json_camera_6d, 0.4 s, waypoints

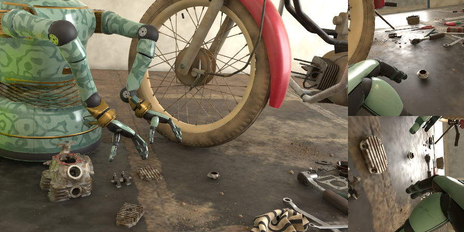R -136 122 1278, 13 96 -23, 93 -4 38, 81, tips 13 -11 103, 18 89 104, 3 90 105. L -27 78 1421, 19 92 -34, -95 8 -31, 81, tips 13 10 103, 17 -85 105, 3 -90 105. Camera 576, 7 -96 -28
{"right": {"position": [-0.136, 0.122, 1.278], "rotation": [-0.354, 0.261, 0.898, 0.926, -0.035, 0.375], "gripper": 0.081, "thumb": [0.013, -0.011, 0.103], "index": [0.018, 0.089, 0.104], "middle": [0.003, 0.090, 0.105]}, "left": {"position": [-0.027, 0.078, 1.421], "rotation": [0.262, -0.380, -0.887, -0.946, 0.078, -0.313], "gripper": 0.081, "thumb": [0.013, 0.010, 0.103], "index": [0.017, -0.085, 0.105], "middle": [0.003, -0.090, 0.105]}}

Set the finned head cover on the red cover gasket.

{"right": {"position": [-0.098, 0.127, 1.354], "rotation": [-0.338, 0.267, 0.903, 0.933, -0.034, 0.359], "gripper": 0.081, "thumb": [0.013, -0.011, 0.103], "index": [0.018, 0.090, 0.104], "middle": [0.003, 0.090, 0.105]}, "left": {"position": [0.020, 0.028, 1.456], "rotation": [0.258, -0.378, -0.889, -0.946, 0.086, -0.312], "gripper": 0.081, "thumb": [0.013, 0.011, 0.103], "index": [0.018, -0.088, 0.104], "middle": [0.003, -0.090, 0.105]}}
